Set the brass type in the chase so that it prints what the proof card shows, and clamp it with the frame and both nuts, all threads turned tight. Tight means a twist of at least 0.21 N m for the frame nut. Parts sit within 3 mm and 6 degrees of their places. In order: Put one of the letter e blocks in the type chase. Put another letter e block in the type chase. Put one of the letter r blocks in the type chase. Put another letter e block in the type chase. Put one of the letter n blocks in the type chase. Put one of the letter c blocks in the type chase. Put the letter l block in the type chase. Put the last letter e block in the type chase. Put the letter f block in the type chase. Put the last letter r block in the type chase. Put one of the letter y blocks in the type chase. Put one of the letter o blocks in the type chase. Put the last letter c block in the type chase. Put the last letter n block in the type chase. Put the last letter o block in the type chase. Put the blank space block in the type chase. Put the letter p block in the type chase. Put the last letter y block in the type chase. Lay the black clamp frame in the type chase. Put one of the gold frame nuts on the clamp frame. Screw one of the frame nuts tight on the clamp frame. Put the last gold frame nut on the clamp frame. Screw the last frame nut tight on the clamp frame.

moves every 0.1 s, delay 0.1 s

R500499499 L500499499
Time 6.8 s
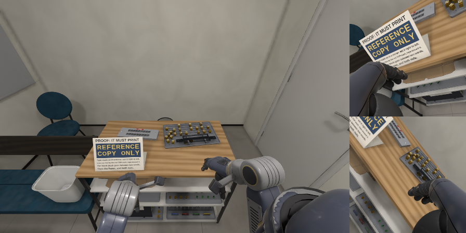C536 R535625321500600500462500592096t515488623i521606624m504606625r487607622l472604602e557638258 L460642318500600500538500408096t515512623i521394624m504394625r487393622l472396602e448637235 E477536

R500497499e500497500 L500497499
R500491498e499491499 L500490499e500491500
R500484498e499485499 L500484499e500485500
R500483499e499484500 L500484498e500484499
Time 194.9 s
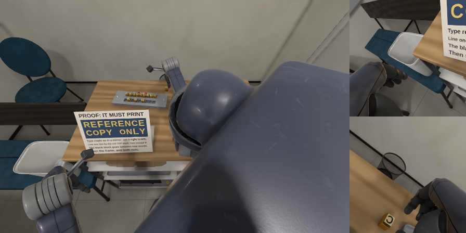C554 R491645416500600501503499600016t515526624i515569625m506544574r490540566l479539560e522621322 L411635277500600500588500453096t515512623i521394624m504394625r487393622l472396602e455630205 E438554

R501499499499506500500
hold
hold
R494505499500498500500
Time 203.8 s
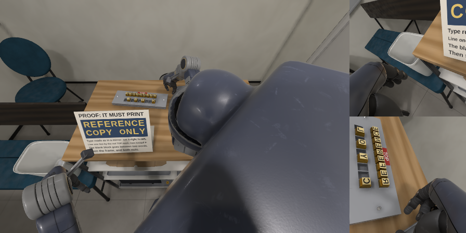C554 R495639395501600498425503566015t515526624i516568625m507543574r490540566l479539559e529623315 L411635277500600500588500453096t515512623i521394624m504394625r487393622l472396602e455630205 E438554

R526502507501471501500
R526503506501472501500e518479522
R524504506501473501500
R520505505501477500500
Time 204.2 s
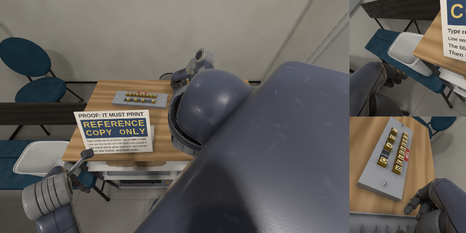C554 R506641399501600499404501528015t515526624i516568625m507543574r490540566l479539559e536615324 L411635276500600500588500453096t515512623i521394624m504394625r487393622l472396602e455630205 E438554

R515505503501480500500
R509505502500484500500
R505504501500489500500
R502502499500494500500
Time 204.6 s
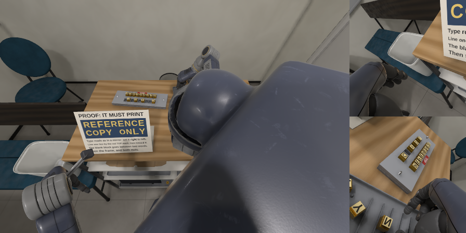C554 R513643401500600500400500497015t515526624i516568625m507543574r490540566l479539559e539608332 L411635276500600500588500453096t515512623i521394624m504394625r487393622l472396602e455630205 E438554

hold
hold
hold
R501504492501501500500
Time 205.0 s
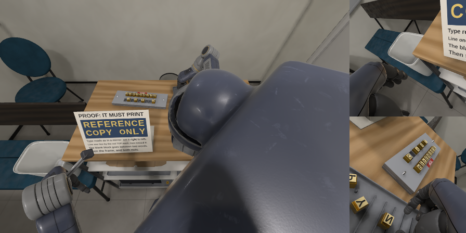C554 R514644401500600500400500492015t515526624i516568625m507543574r490540566l479539559e539606333 L411635276500600500588500453096t515512623i521394624m504394625r487393622l472396602e455630205 E438554

R502510486501502500500
R502513488
R501513493
R500511496
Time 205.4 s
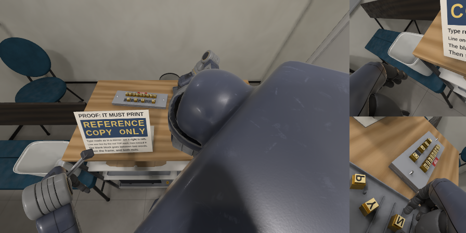C554 R514649397500600501400500493015t515526624i516568625m507543574r490540566l479539559e539611328 L411635276500600500588500453096t515512623i521394624m504394625r487393622l472396602e455630205 E438554

R500508498
R500504499
R501501498
hold
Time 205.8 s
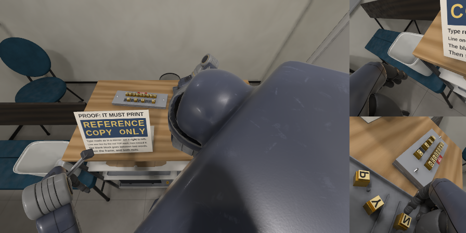C554 R514652396500600500400500493015t515526624i516568625m507543574r490540566l479539559e539612327 L411635276500600500588500453096t515512623i521394624m504394625r487393622l472396602e455630205 E438554

Rt500504500i499497500
R500499499i499496500
Rt500504500i500496500
Rt500504500i500495500
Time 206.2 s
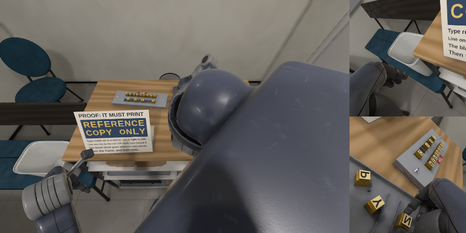C554 R514652396500600500400500493011t515529624i515566625m507543574r490540566l479539559e539612327 L411635276500600500588500453096t515512623i521394624m504394625r487393622l472396602e455630205 E438554

Ri501495500
Rt500500499i500499500
Rt501504499i501495499m500500498r500500499l500501499
Ri501495498m500500497r500500497l501501498
Rt501505499i501494498m500500497l501500497
Rt500505499m500500497r500500497l500500497
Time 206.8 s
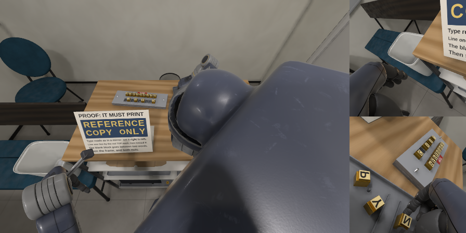C554 R514652396500600500400500493009t515530624i516563625m507544572r490540564l479539558e539612327 L411635276500600500588500453096t515512623i521394624m504394625r487393622l472396602e455630205 E438554

Rm500500497r500500497
Rm500500497r500501498l500501498
hold
R500498499
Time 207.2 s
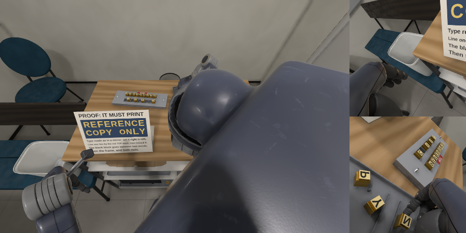C554 R514652396500600500400500493009t515530624i516563625m507544568r490541561l479540555e539612327 L411635276500600500588500453096t515512623i521394624m504394625r487393622l472396602e455630205 E438554

R500494499
R500489499
R501482499
R501477499500501500500
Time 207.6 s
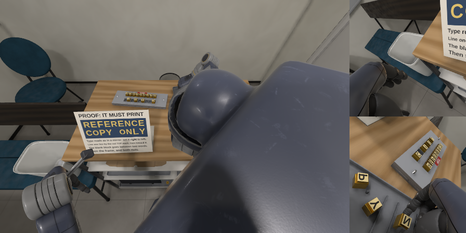C554 R514649396500600500400500493009t515530624i516563625m507544568r490541561l479540555e539612327 L411635276500600500588500453096t515512623i521394624m504394625r487393622l472396602e455630205 E438554

R500475499499504499500
R498474498499509499500
R495468498498514499500e503499500
R492461496497517498500
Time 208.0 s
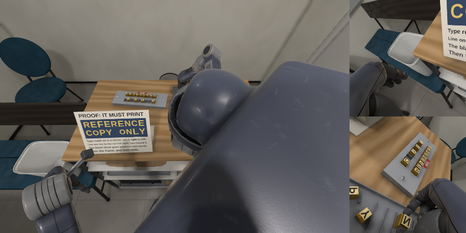C554 R513638396501600499400501503009t515530624i516563625m507544568r490541561l479540555e539611328 L411635276500600500588500453096t515512623i521394624m504394625r487393622l472396602e455630205 E438554

R487456493497521498500
R481455489496525498500
R476457482495528498500
R473461476495529499500
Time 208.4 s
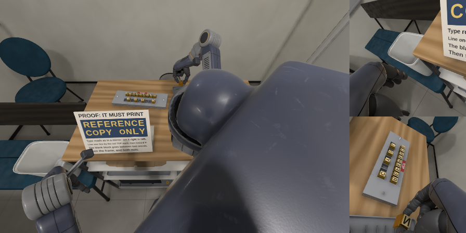C554 R507619393503600493407506537009t515530624i516563625m507544568r490541561l479540555e539611329 L411635276500600500588500453096t515512623i521394624m504394625r487393622l472396602e455630205 E438554

R471468471495529500500
R471473467494529500500e495503499
R471479463494529500500e505499499
R471483460495529501500e509495502
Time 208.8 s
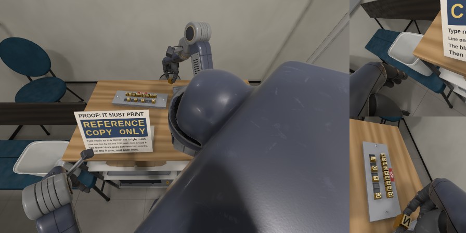C554 R492605377498599484436511576009t515530624i516563625m507544568r490541561l479540555e536612328 L411635276500600500588500453096t515512623i521394624m504394625r487393622l472396602e455630205 E438554

R470487459495529502500e508492505
R468491460494528502500e509485512
R463497464494527503500e508478519
R460503470495527503500e503472525
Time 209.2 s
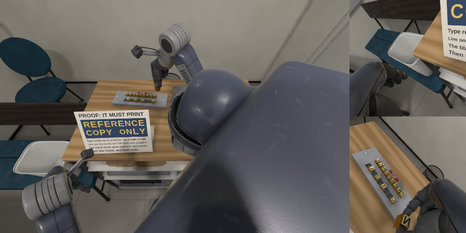C554 R479601362489597480468515594009t515530624i516563625m507544568r490541561l479540555e539609331 L411635277500600500588500453096t515512623i521394624m504394625r487393622l472396602e455630205 E438554

R458510486496524503500t501506499i500496499m500500499r500501499e495471527
R457515503497520503500e488473526
R461519519498516503500e490474522
R467522530499511503500e490480515
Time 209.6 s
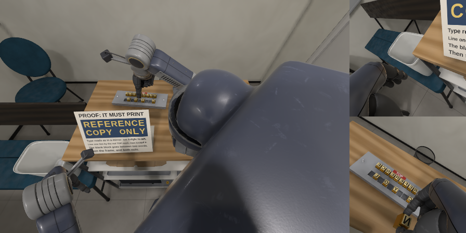C554 R460607359479596481500520598008t515531624i515564625m507544567r490542560l479540554e537597342 L411635277500600500588500453096t515512623i521394624m504394625r487393622l472396602e455630205 E438554

R473523536499506502500e487492509
R476524537e485500505
R478527537e484503502
R480530537e482509499
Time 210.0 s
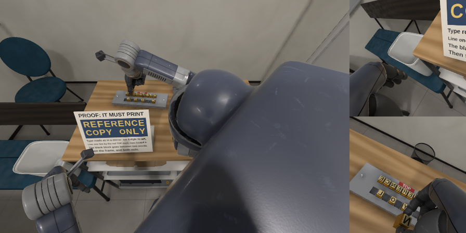C554 R448618375477595481507521597008t515531624i515564625m507544567r490542560l479540554e531591347 L411635276500600500588500453096t515512623i521394624m504394625r487393622l472396602e455630205 E438554

R483533533
R487535527
R492532519
R496528511
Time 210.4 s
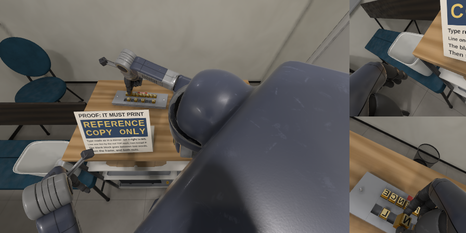C554 R440633388477595481507521597008t515531624i515564625m507544567r490542560l479540554e524595346 L411635276500600500588500453096t515512623i521394624m504394625r487393622l472396602e455630205 E438554

R498521506
R500514502
R501506500
hold
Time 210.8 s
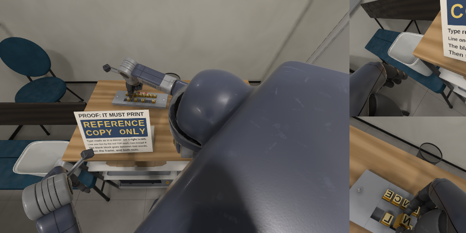C554 R439642391476595481507521598008t515531624i515564625m507544567r490542560l479540554e523599344 L411635276500600500588500453096t515512623i521394624m504394625r487393622l472396602e455630205 E438554

hold
hold
R500505498501500500500
R499511498e500502499
R500511498
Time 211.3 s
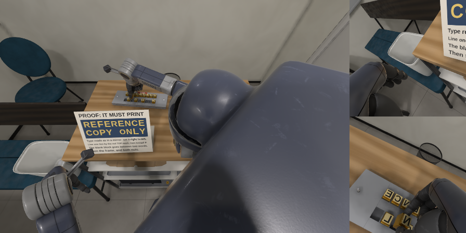C554 R439643391476595482507520598008t515531624i515564625m507544567r490542560l479540554e523600344 L411635276500600500588500453096t515512623i521394624m504394625r487393622l472396602e455630205 E438554

R500507499
R500505499
R501503499
R503501500
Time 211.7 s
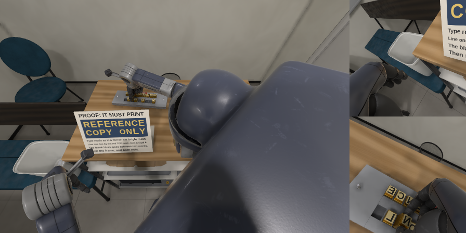C554 R439647391476595482507520598008t515531624i515564625m507544567r490542560l479540554e523600343 L411635276500600500588500453096t515512623i521394624m504394625r487393622l472396602e455630205 E438554

R504500501501500499500
R501500499506499493500
R497500497510499487500
R495502496509500485500
